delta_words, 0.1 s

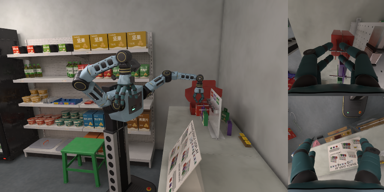R -101 239 879, 0 100 0, 50 0 87, 112, tips 19 -66 131, 19 66 131, -19 66 131, -19 -66 131. L 504 471 1572, -2 100 1, 99 3 -14, 14, tips 19 15 131, 19 -15 131, -19 -14 131, -19 14 131. Base. Camera 701, -1 25 97, 100 4 0

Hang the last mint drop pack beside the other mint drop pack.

R right 0i500500500m500500500 L up 12 tipaway 0 open 4t500503500i500497500m500496500r500504500 B500500500
